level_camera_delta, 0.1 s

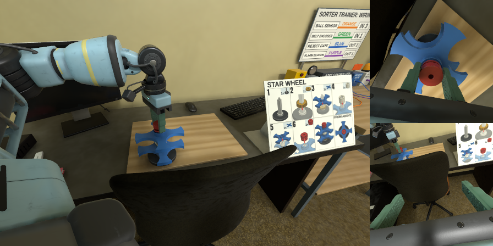R 267 152 -7, -26 44 86, 95 -1 30, 110. L -89 278 427, 0 100 0, -57 0 82, 39. Base. Head 44 32. Camera 429, 0 53 85, 100 0 0

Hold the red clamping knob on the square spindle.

R501500500 L502500500501505500490 B500500500
